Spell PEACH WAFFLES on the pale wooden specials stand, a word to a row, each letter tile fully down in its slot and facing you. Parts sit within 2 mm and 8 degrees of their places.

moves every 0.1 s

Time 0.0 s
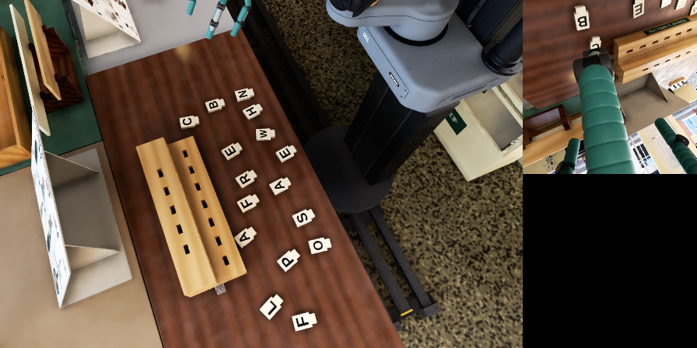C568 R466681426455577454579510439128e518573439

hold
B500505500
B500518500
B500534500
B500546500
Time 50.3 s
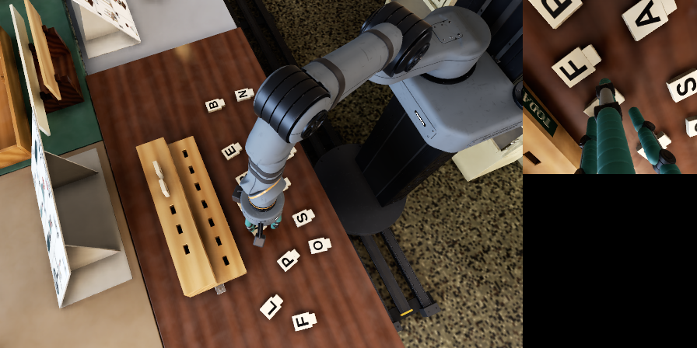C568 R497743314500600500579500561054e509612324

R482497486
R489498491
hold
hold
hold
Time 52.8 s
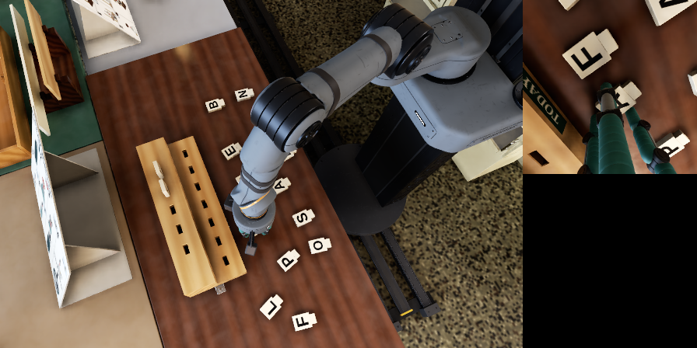C568 R493748310499600500579501561042e508617322

R500494500
R499488500500501501500
R497486500496501504500
R497488498491502508500
R492487501490503511500
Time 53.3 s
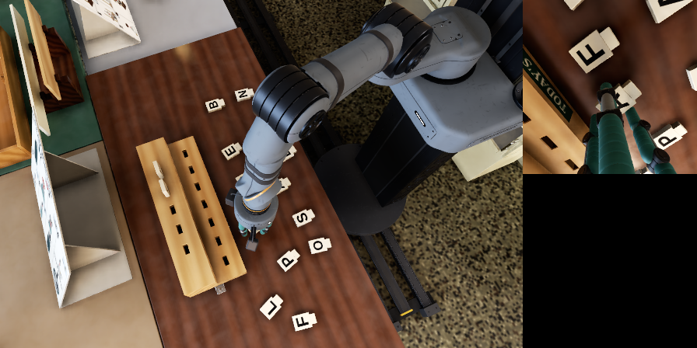C568 R492742310493599493580510560042e509611324

R486485503491503514500e504487509
R482484503491503515500
R480483503491503515500
R478482503491503516500
R476481503492503516500
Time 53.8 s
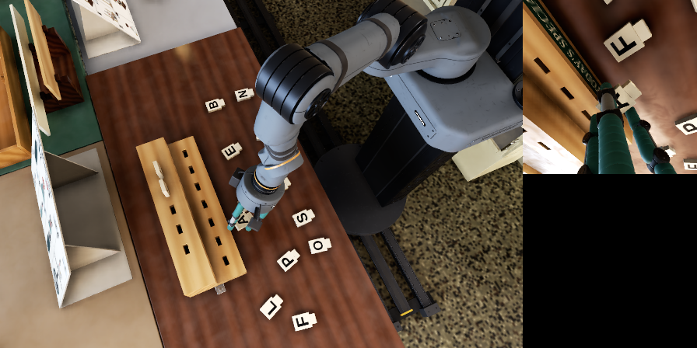C568 R484734312468592479577538551042e510607329

R475481503493503516500
R474481504493503517500
R473482504492503517500
R472483504492503517500
R472483504492502517500
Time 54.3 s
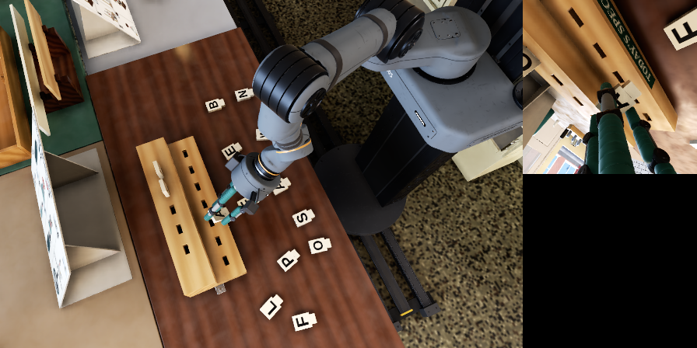C568 R469723314438572469561569539042e508611331

R472483504492503517500
R473485504491503517500
R473487503491503517500
R475488503491503516500
R477490503491502516500
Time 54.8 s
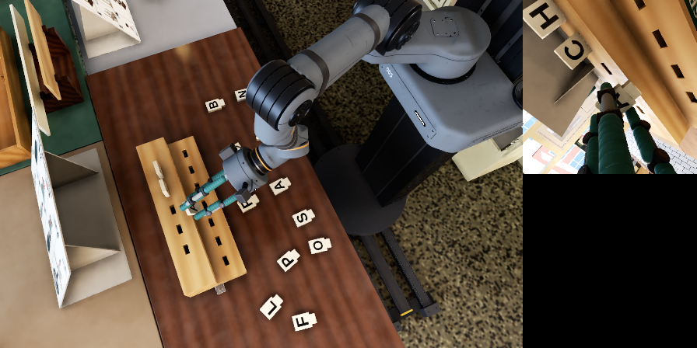C568 R454715317418545463539589523042e505624335

R479493502491502517500
R481495502491502517500
R484498502491502516500
R488501501491502515500
R492503500492501513500
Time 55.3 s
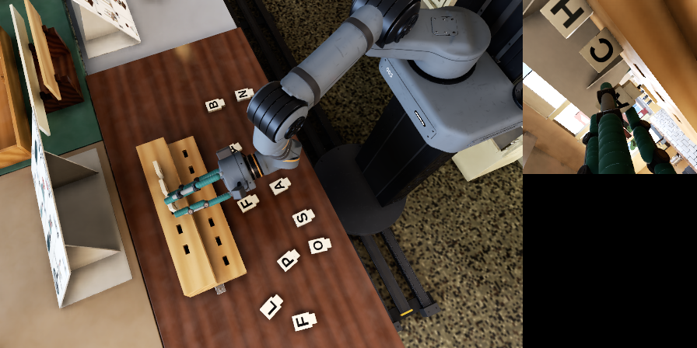C568 R445712318408512462510599506042e506645340

R495504500493501510500
R498503500496500506500
hold
R500501500500500500500
hold
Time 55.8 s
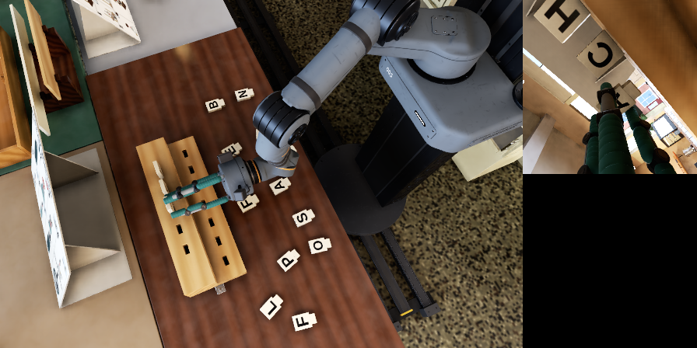C568 R443713318408500462500600500042e508655342

hold
hold
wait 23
R499503502
R498506504
R499507503
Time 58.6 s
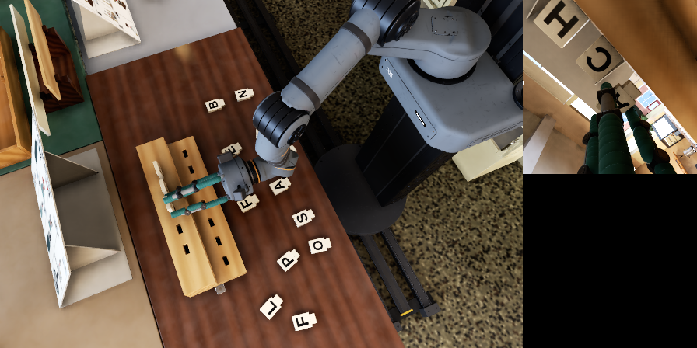C568 R443715319407500462500600500042e508656343

R500506502
R500507500
R500509500
R500511500
R500511500
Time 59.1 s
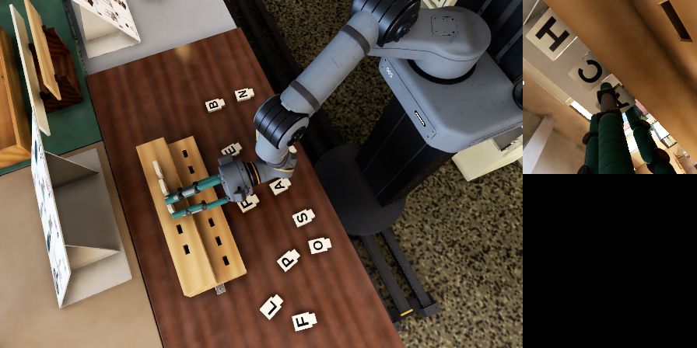C568 R443720319407499462499600500042e509661345

R501507500
hold
hold
hold
hold
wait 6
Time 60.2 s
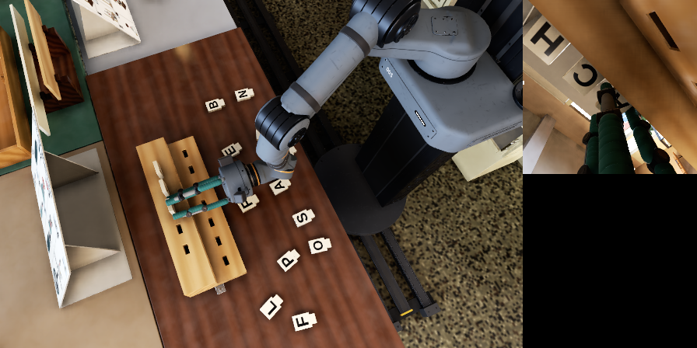C568 R443721319407499462499600500042e509663345

R500501500500500499514
R500501500500500499507
R500501500
hold
hold
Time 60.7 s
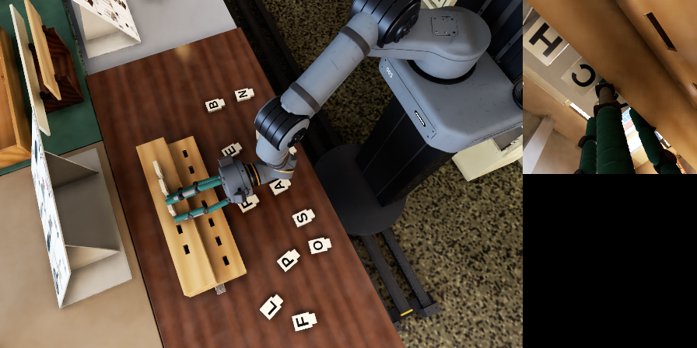C568 R443721319407500462500600500056e509662345

hold
hold
hold
hold
R505499502
R514498506500500500505
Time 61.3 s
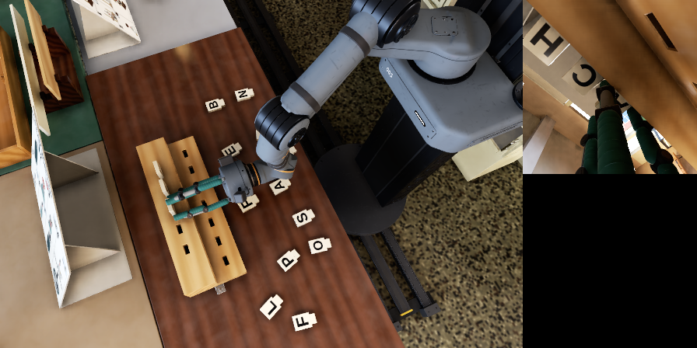C568 R444721320407500462500600500049e509662345

R518498508502500496500
R518498508506499490500
R519500510508498486500
R521502512508498485500
R524503515508498485500
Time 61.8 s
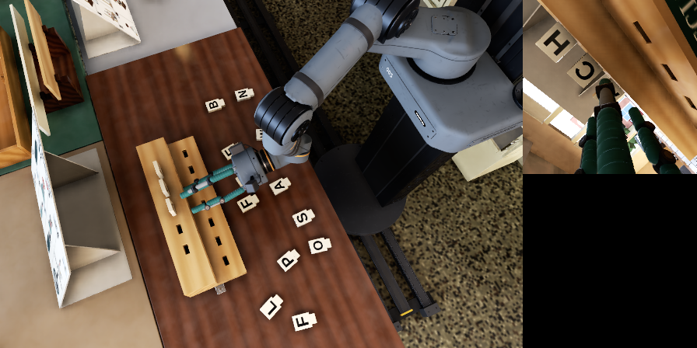C568 R454721325410522461519598510054e509648341

R526504517508498484500e491471497
R528505518508499484500
R529506520508499484500
R531507521508499484500
R533509523508499484500
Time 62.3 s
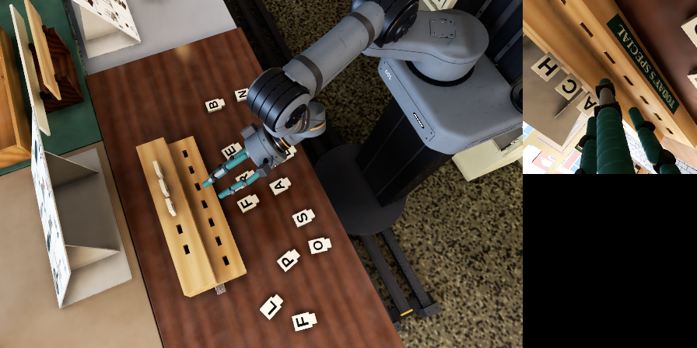C568 R470724336423553465547585525054e505634341

R533509523508498484500
R533510523509498484500
R533511524509499484500e504477508
R534511524508499483500e516470514
R535511525508499483500e516469519
